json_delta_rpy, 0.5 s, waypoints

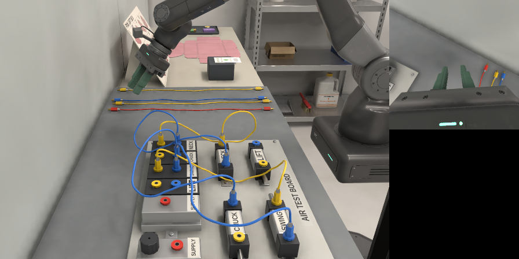R 726 -119 134, 57 16 -81, 50 -85 18, 27. Base. Camera 571 898 524, -2 -88 -47, -100 2 0

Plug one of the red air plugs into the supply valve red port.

{"arm": {"position": {"x": 83.5, "y": -121.3, "z": -82.6}, "rotation": {"roll": 18.4, "pitch": -11.9, "yaw": -30.2}}, "base": {"forward": -0.2, "left": -0.1, "turn_left": 0.0}}
